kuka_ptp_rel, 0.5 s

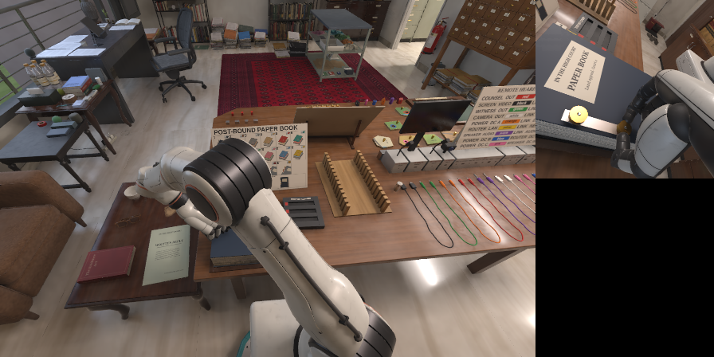R joints -47 40 90 -47 102 128, 448 306 77, 0 0 -100, -27 -96 1, 8, tips 23 45 154, 26 84 156, 9 64 89, -14 60 80, -31 59 72. Torso joints 504. Base. Camera 21 152 802, 68 -5 -73, -8 -100 0

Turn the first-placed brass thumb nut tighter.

PTP_REL {A1 2.51, A2 2.28, A3 -4.01, A4 4.15, A5 4.75, A6 6.02}
GRIP(0.0)
